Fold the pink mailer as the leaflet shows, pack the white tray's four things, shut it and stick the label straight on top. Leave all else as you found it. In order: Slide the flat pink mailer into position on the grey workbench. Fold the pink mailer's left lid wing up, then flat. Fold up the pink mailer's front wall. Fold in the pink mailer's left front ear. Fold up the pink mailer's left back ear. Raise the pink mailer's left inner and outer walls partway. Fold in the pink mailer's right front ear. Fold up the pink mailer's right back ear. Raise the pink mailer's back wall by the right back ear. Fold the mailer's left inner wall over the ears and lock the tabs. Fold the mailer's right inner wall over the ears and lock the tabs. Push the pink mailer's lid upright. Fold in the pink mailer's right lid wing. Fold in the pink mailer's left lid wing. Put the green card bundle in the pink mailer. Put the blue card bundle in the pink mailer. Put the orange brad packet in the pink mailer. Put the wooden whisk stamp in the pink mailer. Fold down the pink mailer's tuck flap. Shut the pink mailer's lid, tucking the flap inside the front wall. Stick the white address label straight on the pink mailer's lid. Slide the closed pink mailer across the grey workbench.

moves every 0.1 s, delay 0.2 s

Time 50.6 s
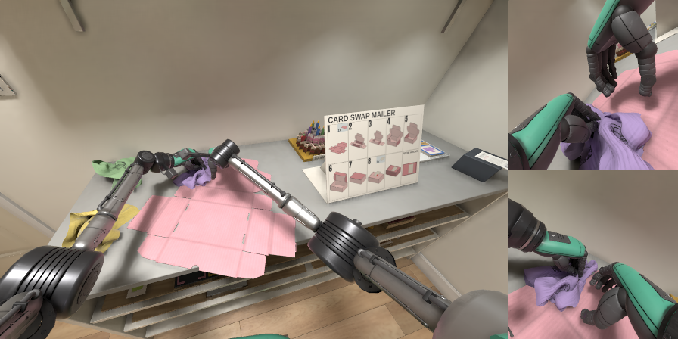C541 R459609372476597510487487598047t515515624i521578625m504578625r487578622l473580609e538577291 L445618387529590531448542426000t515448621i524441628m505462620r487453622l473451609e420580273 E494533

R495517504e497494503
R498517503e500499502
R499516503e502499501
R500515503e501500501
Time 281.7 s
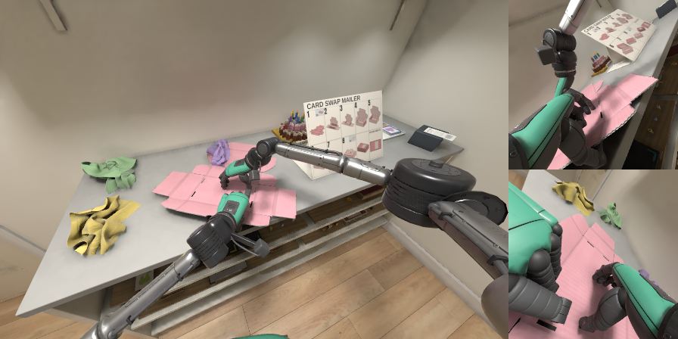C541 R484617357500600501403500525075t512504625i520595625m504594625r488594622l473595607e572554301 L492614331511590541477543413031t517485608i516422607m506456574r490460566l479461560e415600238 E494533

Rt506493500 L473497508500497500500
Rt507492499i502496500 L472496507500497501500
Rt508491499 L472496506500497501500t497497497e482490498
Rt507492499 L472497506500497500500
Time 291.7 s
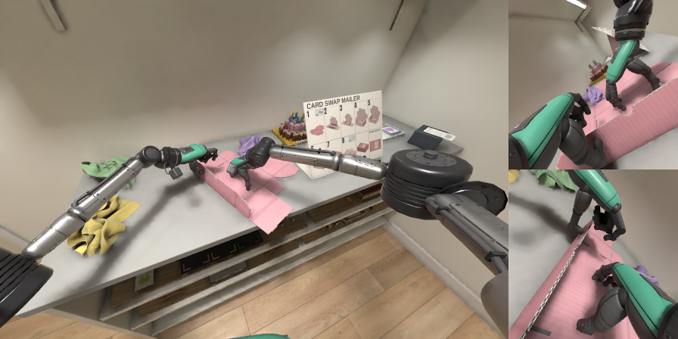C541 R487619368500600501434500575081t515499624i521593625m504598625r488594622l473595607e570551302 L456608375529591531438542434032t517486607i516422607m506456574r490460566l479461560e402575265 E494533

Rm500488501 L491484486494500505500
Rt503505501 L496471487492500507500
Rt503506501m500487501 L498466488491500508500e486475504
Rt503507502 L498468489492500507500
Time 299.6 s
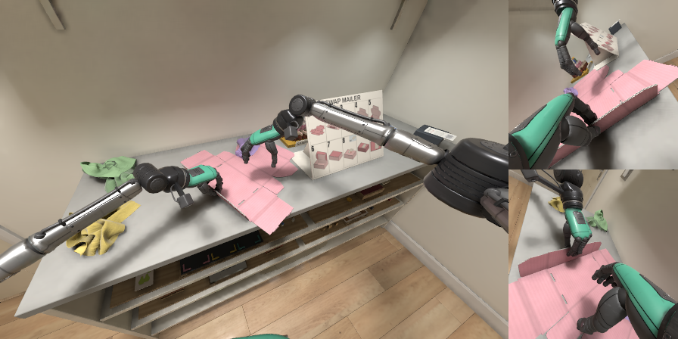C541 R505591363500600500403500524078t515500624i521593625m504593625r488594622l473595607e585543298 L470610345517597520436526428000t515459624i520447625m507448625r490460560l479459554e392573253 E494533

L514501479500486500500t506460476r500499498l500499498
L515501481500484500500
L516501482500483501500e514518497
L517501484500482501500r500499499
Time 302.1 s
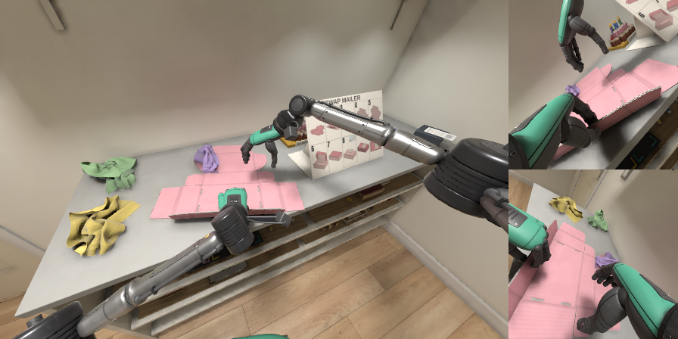C541 R505591363500600500403500524078t515500624i521593625m504593625r488594622l473595607e585543298 L491610327497597526511526404003t514463625i520445624m506445626r490457556l478458551e422596253 E494533

Lt501515500i502483501m500485500r500502506l500501504
Li503488500m500489500l501501503
Li502495500r500500503l501501506
Lr500500502
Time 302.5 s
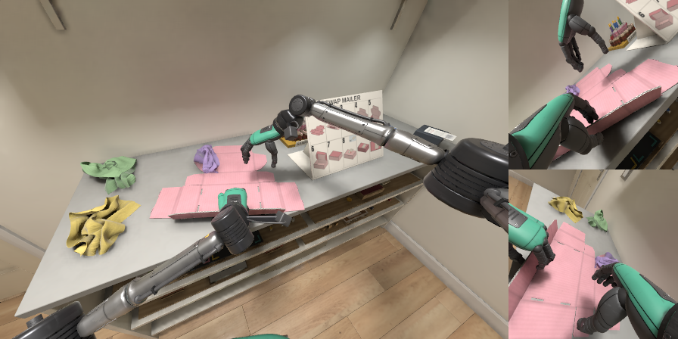C541 R505591363500600500403500524078t515500624i521593625m504593625r488594622l473595607e585543298 L491610327497597526511526404033t515477625i522428626m506429626r490460561l478460554e422596253 E494533

Lr500500502l501500504
Lr500500502
Lr500500502
Lr500500502
hold
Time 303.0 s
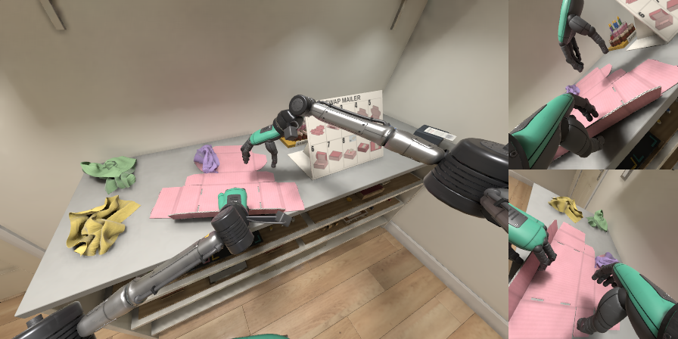C541 R505591363500600500403500524078t515500624i521593625m504593625r488594622l473595607e585543298 L491610327497597526511526404036t515479625i523428625m506427626r490460565l479460559e422596253 E494533

Lr500500501
hold
L500498500
L500489497e500497506
L500478494
L497473495500502501500
R499500499500499500500 L493475498501505502500
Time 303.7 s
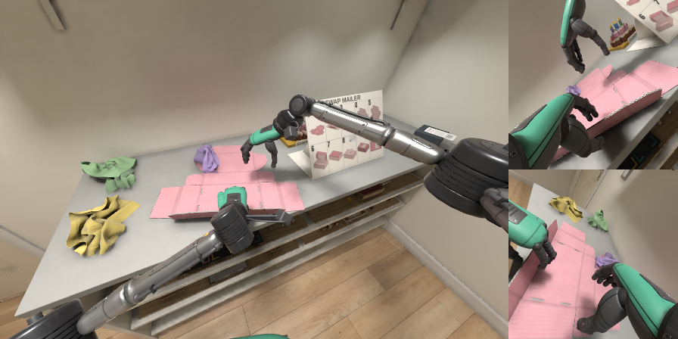C541 R505591363500600500403500524078t515500624i521593625m504593625r488594622l473595607e585543298 L491606326497597526511526404036t515479625i523428625m506427626r490460566l479460559e422595255 E494533

R493508496500497499500 L482482505502511504500
R485518491500494498500e490504504 L473490511502516506500
R477528487500491498500e486508505 L468495514502518507500
R473532485500490499500e483512505 L469496514503519507500
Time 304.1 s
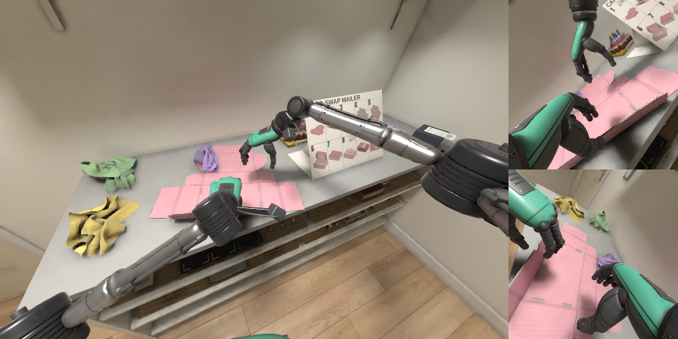C541 R502594361501600500402501520078t515500624i521593625m504593625r488594622l473595607e583544299 L484598328496596528495528404036t515479625i523428625m506427626r490460566l479460559e414592255 E494533

R472534484499489499500 L471496511503519507500
R474530485500490499500 L472496508503519507500
R480526488500492499500 L472498502503519507500
R487521492500495499500 L470499496503519507500e461468477
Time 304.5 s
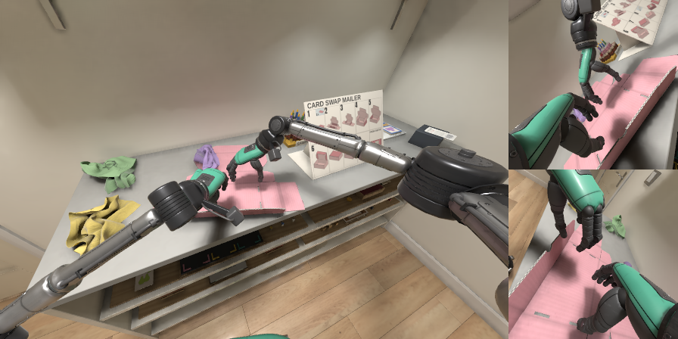C541 R491607355503600500400503505078t515500624i521593625m504593625r488594622l473595607e575550300 L472597333494594534467530410036t515479625i523428625m506427626r490460566l479460559e398583250 E494533

R494517495500497499500 L468501489503519507500e461463471
R498515498 L467502484503519507500e462457466
R500514499 L465503478503518507500
R500515500 L463502473503518507500
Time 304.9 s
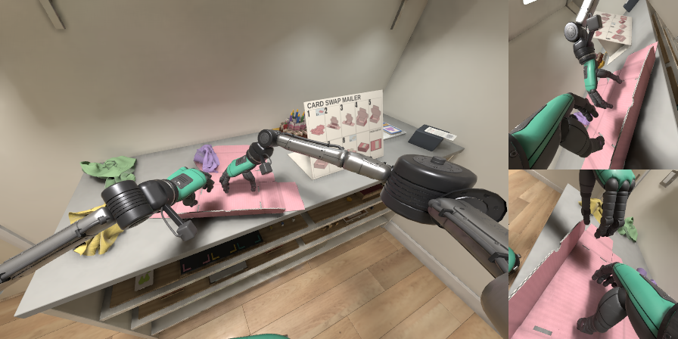C541 R487615352504600500400504500078t515500624i521593625m504593625r488594622l473595607e571553301 L459597329494592540441529425036t515479625i523428625m506427626r490460566l479460559e382568238 E494533

R500515500 L462504469502519507500
R501515500 L462504469501519507500
R502515500m499502501 L467505474501515505500
R502515500m499503501 L474504481501511504500
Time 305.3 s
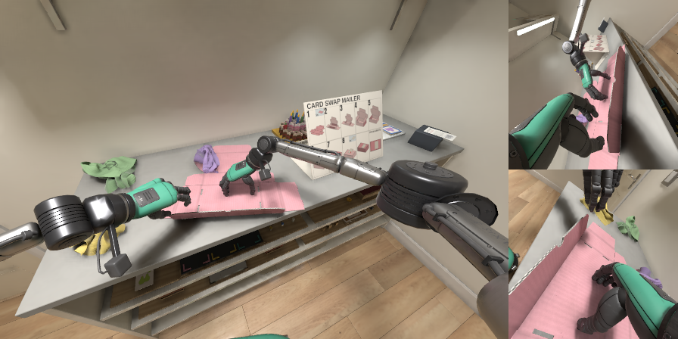C541 R487619353502600500400502500076t515500624i521592625m505591625r488594622l473595607e570556301 L444598318496589545421524444036t515479625i523428625m506427626r490460566l479460559e372543222 E494533

L485504491500506502500
Ri500502500m499504501 L494502498
hold
Rm498505501
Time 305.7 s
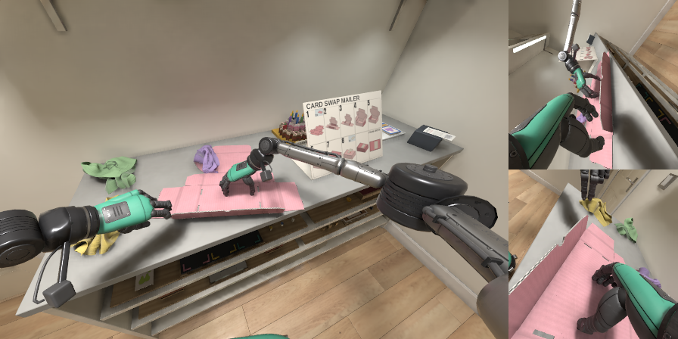C541 R486619353500600500400500500077t515500624i521592625m505591624r488594622l473595607e571557301 L437599313498588547415523453036t515479625i523428625m506427626r490460566l479460559e372531216 E494533

Ri501502501m498505502
hold
Rm498506502 L499501503
L498502504
L498502504
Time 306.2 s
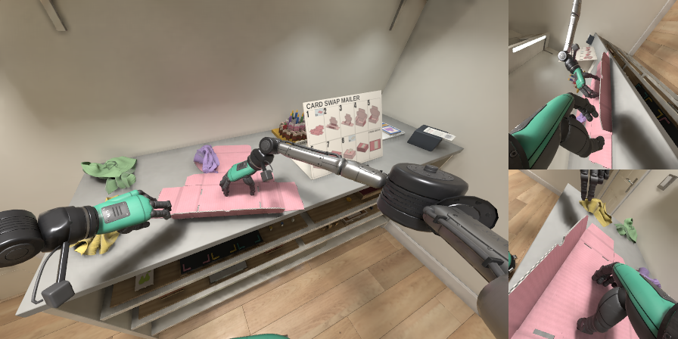C541 R487619353500600500400500500077t515500624i521593626m505592625r488594622l473595607e571557301 L437599312497588547415522453036t515479625i523428625m506427626r490460566l479460559e372531216 E494533

Ri501503499m497507501
hold
hold
Rm497508502 Lt500501500i500499500
Lt500506501i499492502m499508495
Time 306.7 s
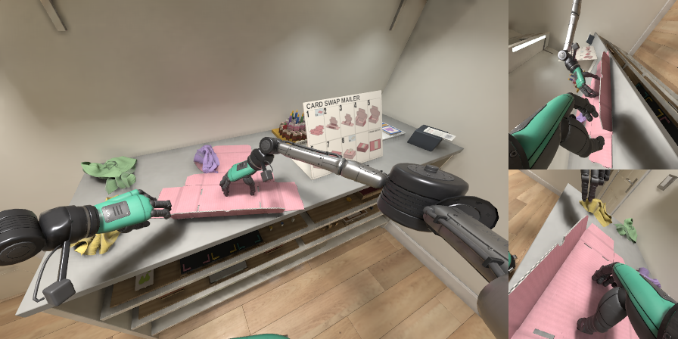C541 R487619353500600501400500500077t515500624i521593625m505592625r488594622l473595607e571557301 L437599313497588547415522453036t515479625i523428625m506427626r490460566l479460559e372531216 E494533

Lt500517502i496480502m499519482
Rm497509502 Lt500527500i495473499m499527464
Lt500526497i494477496m500519459
Ri500499500m497510502 Li495487496m501508474
Ri499498500m497511502 Lt501507498m501502489
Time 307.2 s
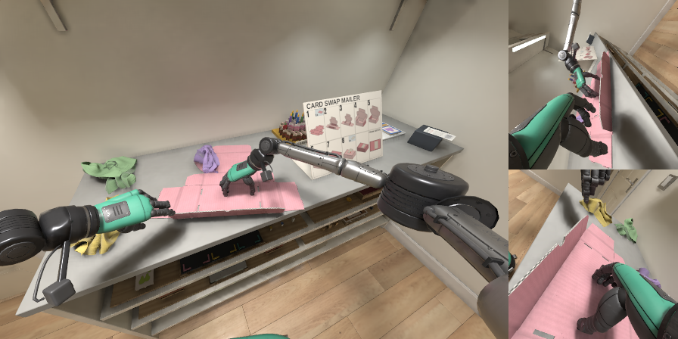C541 R487619353500600501400500500078t515500624i522595625m504591625r488594622l473595607e571557301 L437599313497588547415522453058t514501626i519403627m505453596r490460566l479460559e372531216 E494533

Lm501500495
Rm497512502 Lm500499496
Lm500499497
Rm497513502 Lt500498501i500508502m500500499
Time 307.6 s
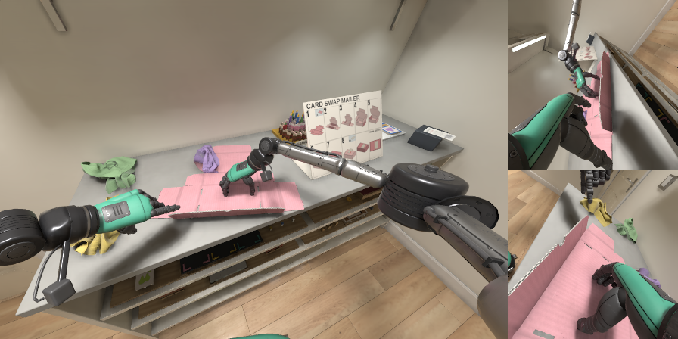C541 R486619353500600501400500500077t515500624i521594625m504591625r488594622l473595607e571557301 L437599313497588547415522453071t515512623i515395623m506457576r490460566l479460559e372531216 E494533

Lt500493501i500514502
Ri500498500m497514502 Lt500488501i500517501
Ri500498501 Lt500487501i500513500
Rm497515502 Li500511500
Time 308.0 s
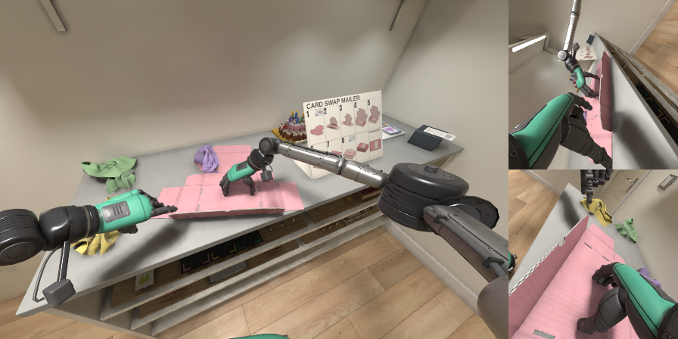C541 R487619353500600501400500500077t515500624i521594625m504591625r488594622l473595607e571557301 L437599313497588547415522453059t515506624i515409625m506456574r490460566l479460559e372531216 E494533

Li500506500
Lt500497498i500504500
Lt500492499
Rm496515501 Lt500499500i500503500
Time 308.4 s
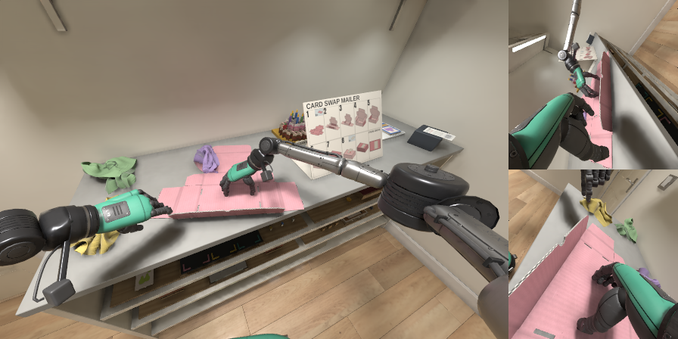C541 R487619353500600501400500500077t515500624i521593626m504592625r488594622l473595607e571557301 L437599313497588547415522453043t515496625i515419625m506456574r490460566l479460559e372531216 E494533

Lt500486500i501516498m500500498r500500499l500500499
Rm496516501 Lt500496500i500499500m500500499r500500501l500501500
Lt500497500m500500501r500500501
Ri501499499 Lm500500501
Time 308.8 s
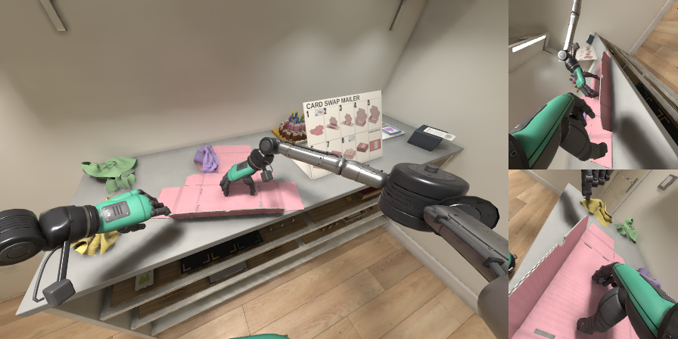C541 R487619353500600501400500500077t515500624i521593626m504592625r488594622l473595607e571557301 L437599313497588547415522453028t515485625i516428625m506456573r490460565l479461559e372531216 E494533

hold
Rm497517501 L499502502
Ri500501500 L497512501
L495523499
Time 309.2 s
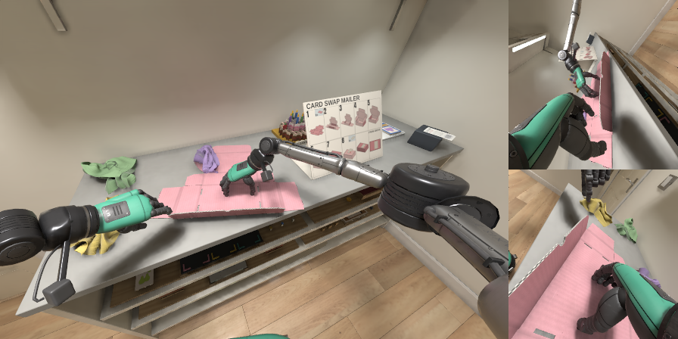C541 R487619353500600501400500500077t515500624i522592625m504592625r488594622l473595607e571557301 L437599313497588547415522453034t515487625i515419625m506456574r490460566l479461559e372531216 E494533

L494531499
L494532500
L496522509
L498508519
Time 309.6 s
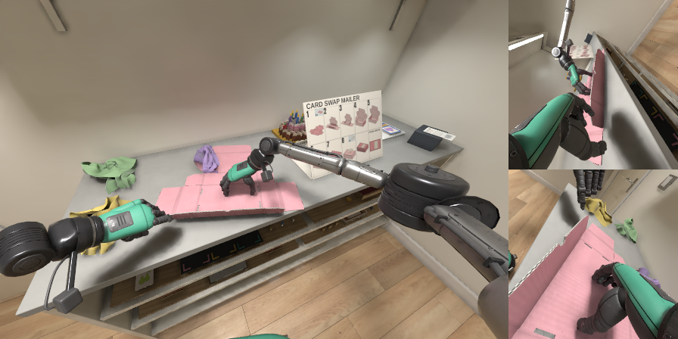C541 R487619353500600501400500500078t515500624i521593625m504592625r488594622l473595607e571557301 L435610312497588547415522453034t515487625i515419625m506456574r490460566l479461559e371535218 E494533

L499497526499499501500
L499492528498499502500
Rm496517500 L501491529498498503500
L504492528497498504500
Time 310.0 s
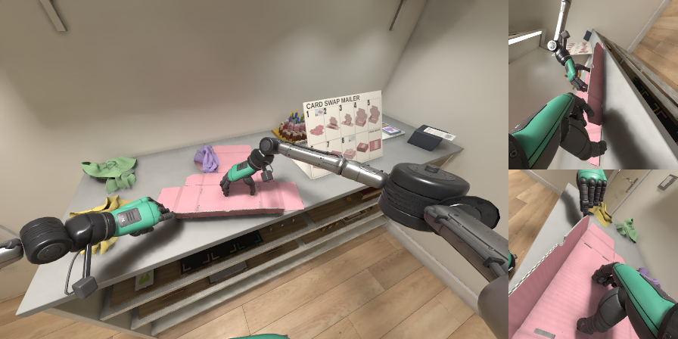C541 R487619353500600501400500500078t515500624i521593625m504593625r488594622l473595607e571557301 L435610320496589545415521452034t515487625i515420625m506456574r490460566l479461559e372544222 E494533

L509493527497497504500
Rm498514501 L515494524497497504500
L521495519498498504500
Rm498513501 L524496514497498504500i499497500
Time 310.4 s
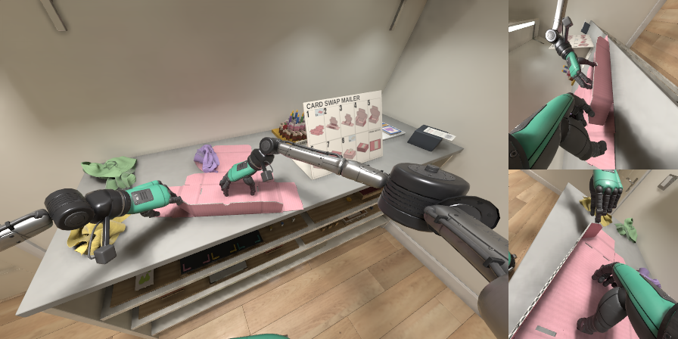C541 R487619353500600501400500500079t515500624i521593625m503596625r488594622l473595607e571557301 L438607330489590541415514449033t515487625i515422625m506456574r490460566l479461559e375556231 E494533

L527498506497497504500
Ri499500501m499512502 L527498500497497504500
L527501494498498504500i500496501e510512516
Rm499511502 L525504491498499503500
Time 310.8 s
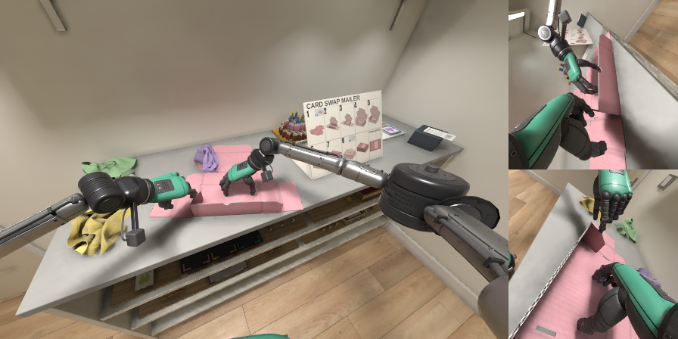C541 R487619353500600501400500500079t515500624i521593625m503596625r488594622l473595607e571557301 L449605332483591537417507445034t515487625i514421625m506456574r490460566l479461559e380565240 E494533

L522507488
Rm499510501 L518507486i501499500
Ri500500499 L510506490i501500499
L502503497
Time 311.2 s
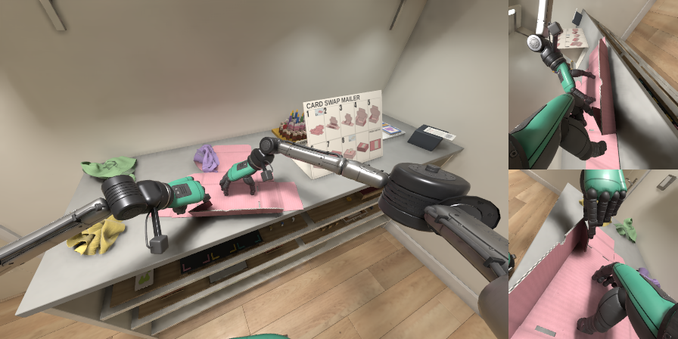C541 R487619353500600501400500500079t515500624i521593626m504596625r488594622l473595607e571557300 L458606327480591536417503444035t515487625i515418626m506456574r490460566l479461559e383568243 E494533

Rm499509501 L492500508501501498500i501501499
Rm499509502 L484498516503502495500i500501500
Rm499508502 L476497518503502495500
L473497515
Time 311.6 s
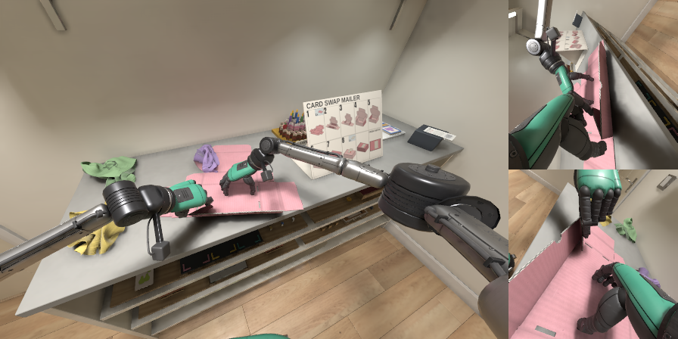C541 R487619353500600501400500500079t515500624i521593625m504596625r488594622l473595607e571557300 L456606328483591538416507445035t515487625i515419625m506456574r490460566l479461559e382567241 E494533

Rm499508502 L471499511500501499500i500501500
Rm499508502 L471502507
Rm499507502 L471501501
L474497495
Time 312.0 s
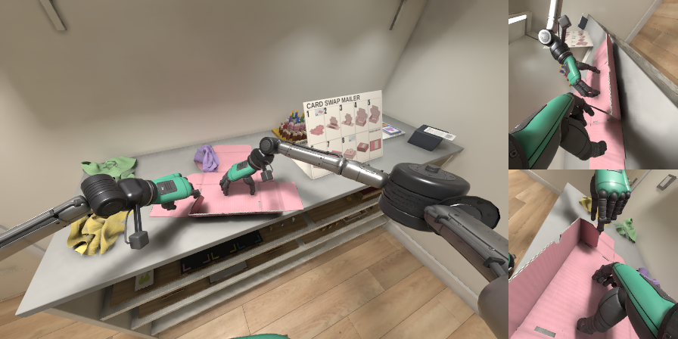C541 R487619353500600501400500500079t515500624i521593625m504595625r488594622l473595607e571557300 L445605332486591540416510447034t515487625i515419625m506456574r490460566l479461559e378561237 E494533

L481487499499500499500
L489479510498499498500
L494486532495499495500
Rm499507501 L496500550492498491500
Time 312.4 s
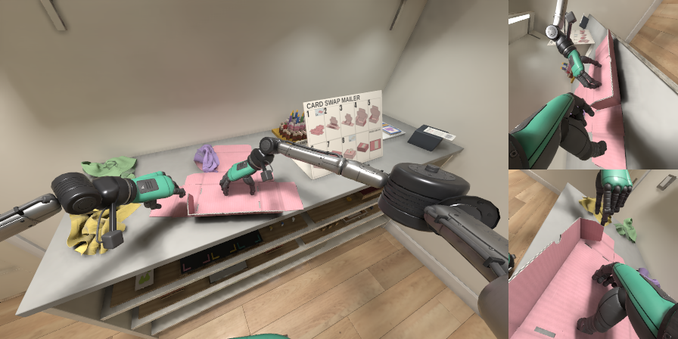C541 R487619353500600501400500500079t515500624i521593625m504595625r488594622l473595607e571557301 L437600332487591539416511446034t515487625i515420625m506456574r490460566l479461559e375555234 E494533

L498511560489498487500
Rm499506501 L498515561489497486500
Rm499506502 L499516560489497486500
L499516557490497488500
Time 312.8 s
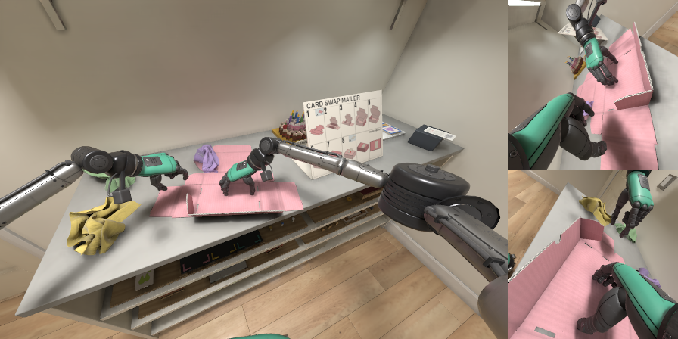C541 R487619353500600501400500500079t515500624i521593625m504595625r488594622l473595607e571557300 L437602353501597526420516442034t515487625i515420625m506456574r490460566l479461559e386566252 E494533

Rm499505503 L499514549492498490500
Ri501500501 L498513538495498493500
L498509522497499496500
hold
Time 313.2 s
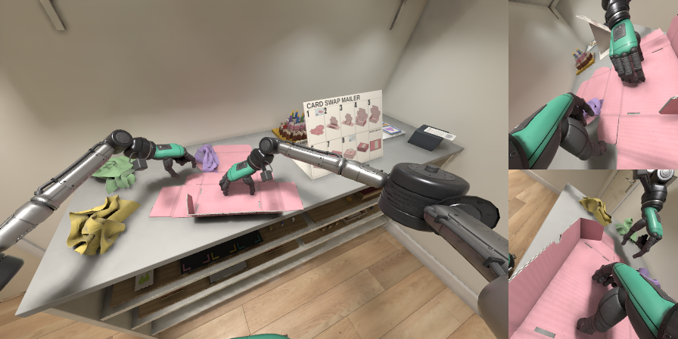C541 R486619353500600501400500500079t515500624i521594625m504594625r488594622l473595607e571557300 L437608373515598514424521438034t515487625i515420625m506456574r490460566l479461559e402567271 E494533

L498502503
Ri500500499
Rm500505502
L500502502
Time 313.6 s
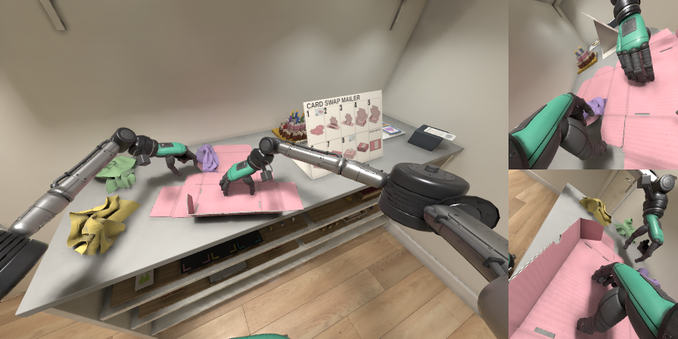C541 R486619353500600501400500500078t515500624i521593625m504594625r488594622l473595607e571557301 L437608375516598513425521438034t515487625i515420625m506456574r490460566l479461559e404567273 E494533

hold
hold
Rm499504502 L500502502
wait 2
L499502501
hold
Li500499501
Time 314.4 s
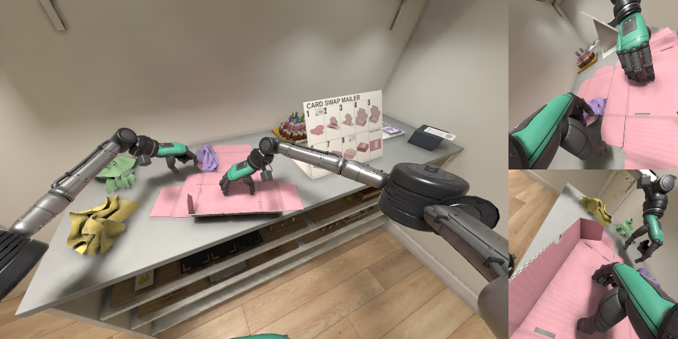C541 R486619353500600501400500500079t515500624i521594625m504594625r488594622l473595607e571557301 L437609375516598513425521438034t515487625i515420625m506456574r490460566l479461559e404567273 E494533

Lt500505500i500493501
Rm500504502 Lt500514501i500485501
Rm500503502 Lt500521499i500480498
Lt500519498i500483497
hold
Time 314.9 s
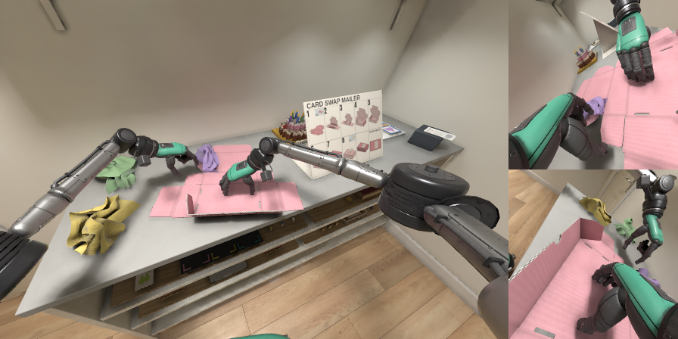C541 R486619353500600501400500500079t515500624i521594625m504594625r488594622l473595607e571557301 L437609375516598513425521438051t515497626i515407627m506456574r490460566l479461559e404567273 E494533

hold
hold
hold
Lt500491502i500505502
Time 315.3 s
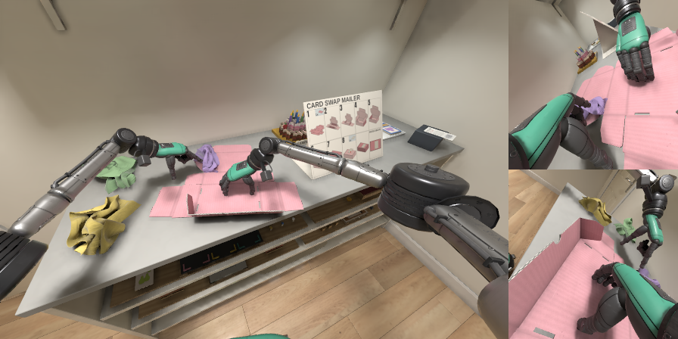C541 R486619353500600501400500500079t515500624i521594625m504594625r488594622l473595607e571557300 L437609375516598513425521438072t515512623i515394624m506456574r490460566l479461559e404567273 E494533

Lt500485501i500510502
Lt500486499i500511501
Lt500490495i500512498
Lt500491489i500511491
Lt501489484i501513484
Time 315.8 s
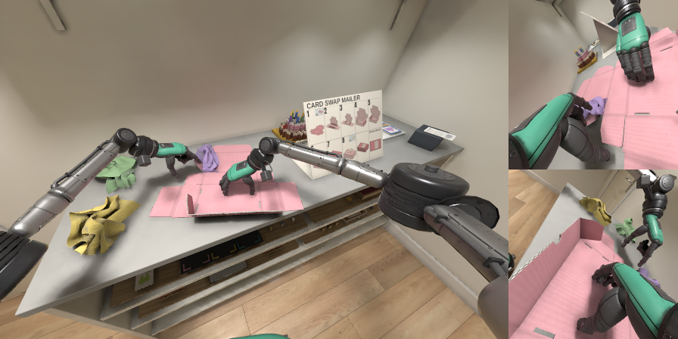C541 R486619353500600501400500500079t515500624i521594625m504594625r488594622l473595607e571557300 L437609375516598513425521438051t515497624i515406625m506456574r490460566l479461559e404567273 E494533

Lt501491493i501507494r500500499
Lt499488498i501512495m500500498r500499498l500499498
Rm499502503 Lt499499497i500502495m499500500r500499500l500499500
Lt499496498i500504498m500500499r500500499
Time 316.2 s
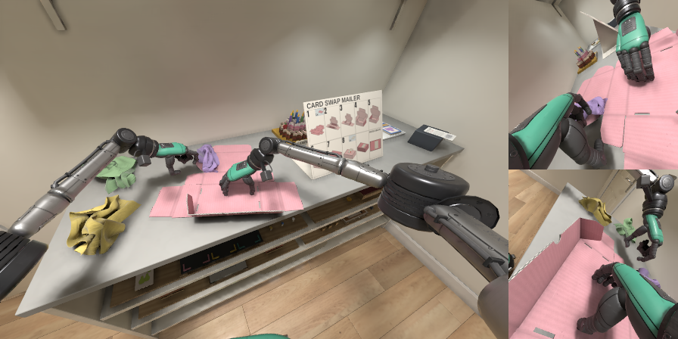C541 R486619353500600501400500500079t515500624i521594625m504594625r488594622l473595607e571557300 L437609375516598513425521438031t516484611i516420614m506456574r490460566l479461559e404567273 E494533

Lt501488495i502511497m500500497r500500498l500500498
Lt501503499i500497499m500500501r500500501l500500501
Lt501505498i500495497m500500502
Lt500509499i499491498r500500502l500500501
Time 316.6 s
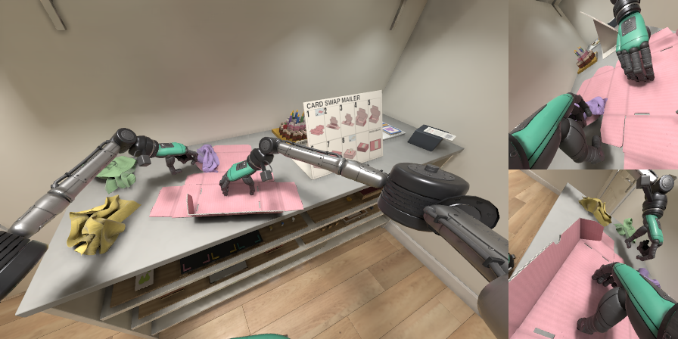C541 R486619353500600501400500500078t515500624i521594625m504593625r488594622l473595607e571557301 L437609375516598513425521438015t516474608i517432610m506456572r490460564l478460558e404567273 E494533

Ll501500500
hold
L499506503t500501500
L498515505
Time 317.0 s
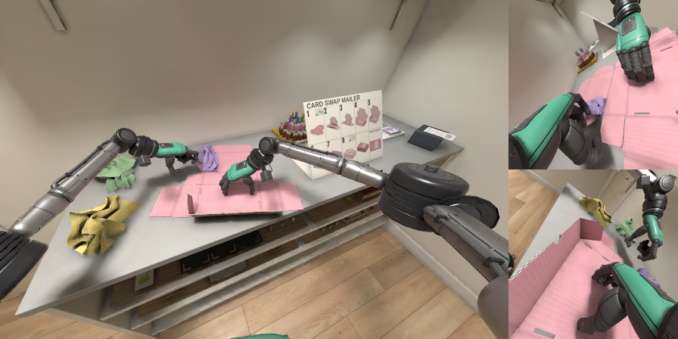C541 R486619353500600501400500500078t515500624i521594625m504593625r488594622l473595607e571557301 L437609375516598513425521438029t516483607i516422607m506456574r490460566l479461559e404567273 E494533

Rm500503502 L498522506500501500500
L497523506
L498520505
L499517504
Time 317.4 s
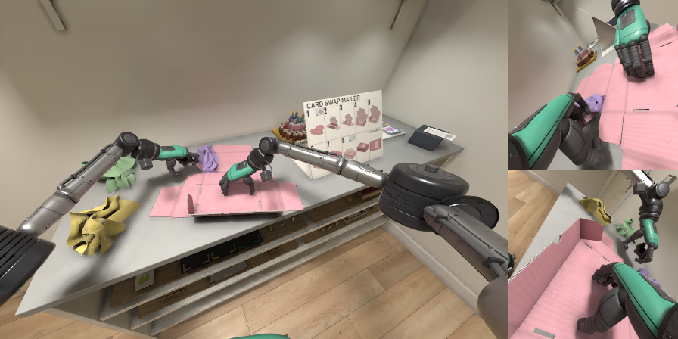C541 R486619353500600501400500500078t515500624i521594625m504593625r488594622l473595607e571557301 L437614376516598513424521438030t516484607i516422607m506456574r490460566l479461559e408568275 E494533

L500515503
L500515502
L501513501
L500508501
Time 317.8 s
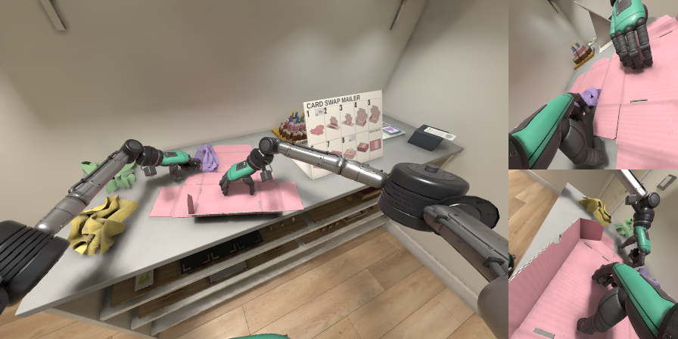C541 R486619353500600501400500500078t515500624i521594625m504594625r488594622l473595607e571557300 L436621377516598513424521438030t516484607i516422607m506456574r490460566l479461559e411569276 E494533

hold
hold
L503504502
L507503503
